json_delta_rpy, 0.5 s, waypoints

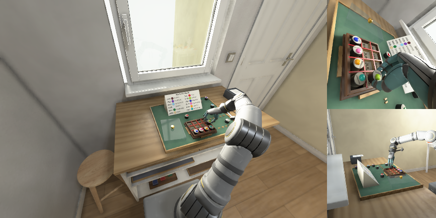R 419 -289 70, 2 2 -100, 70 72 3, 21, tips 12 20 104, 18 55 105, 4 52 105. Base. Camera 22 134 569, 75 -22 -63, -28 -96 0

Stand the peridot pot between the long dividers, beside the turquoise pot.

{"arm": {"position": {"x": 3.4, "y": 0.7, "z": -6.8}, "grip": 0.07, "thumb": {"thumb_x": 2.0, "thumb_y": 10.0, "thumb_z": -2.0}, "index": {"index_x": -0.1, "index_y": -7.7, "index_z": -1.9}, "middle": {"middle_x": 0.0, "middle_y": -1.0, "middle_z": 0.0}}}
